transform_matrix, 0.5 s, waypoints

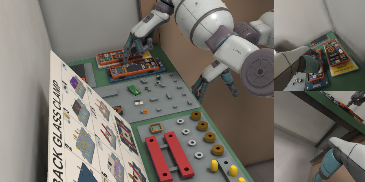R 352 -148 677, -9 -2 -100, 100 3 -9, 119, tips 21 -14 152, 30 130 154, 6 130 154. L 601 -141 883, 0 0 -100, -92 -40 0, 0, tips 44 -96 117, 40 -136 150, 7 -50 80. Base. Camera 585 902 1407, 6 -84 -54, -99 1 -11
right matrix: -0.035 0.995 -0.093 0.352 0.999 0.034 -0.018 -0.148 -0.015 -0.094 -0.995 0.677; gripper: 0.119; thumb: 0.021 -0.014 0.152; index: 0.030 0.130 0.154; middle: 0.006 0.130 0.154
left matrix: 0.403 -0.915 -0.002 0.601 -0.915 -0.403 -0.003 -0.141 0.002 0.003 -1.000 0.883; gripper: 0.000; thumb: 0.044 -0.096 0.117; index: 0.040 -0.136 0.150; middle: 0.007 -0.050 0.080
base: 0.000 0.000 0.000

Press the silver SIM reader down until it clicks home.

right matrix: -0.027 0.996 -0.081 0.351 1.000 0.026 -0.014 -0.147 -0.012 -0.082 -0.997 0.677; middle: 0.006 0.130 0.155
left matrix: 0.256 -0.967 0.001 0.597 -0.967 -0.256 -0.004 -0.128 0.004 0.000 -1.000 0.874; thumb: 0.045 -0.096 0.117
